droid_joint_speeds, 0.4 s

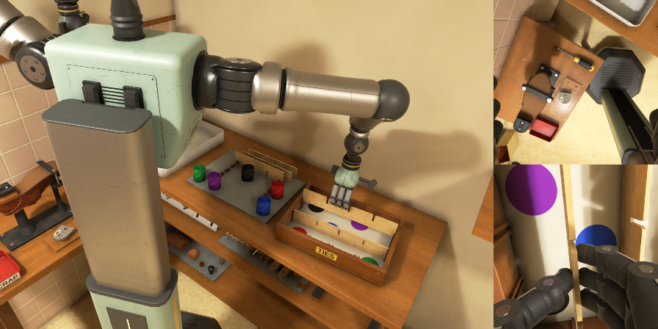R joints 79 78 -116 88 -59 1 -61, 357 -552 109, -11 2 -99, -94 31 11, 0, tips 0 -9 144, 23 8 146, 0 8 146, -23 7 146. L joints -1 129 16 129 -73 38 -129, 372 371 508, 0 0 -100, 0 -100 0, 126, tips 0 76 145, 23 -74 147, 0 -74 147, -23 -74 147. Torso joints 927. Base. Camera -667 -413 951, 80 16 -58, 22 -97 4

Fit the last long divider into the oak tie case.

[-0.06, -0.13, -0.17, -0.13, 0.23, 0.06, 0.03, 1.00, 0.000, 0.000, 0.000, 0.000, 0.000, 0.000, 0.000, 0.000, 0.000, 0.000, 0.000, 0.000, 0.00, 0.00, 0.00, 0.00, 0.00, 0.00, 0.00, 0.00, 0.000, 0.000, 0.000, 0.000, 0.000, 0.000, 0.000, 0.000, 0.000, 0.000, 0.000, 0.000, 0.001, 0.000, 0.000, 0.000]
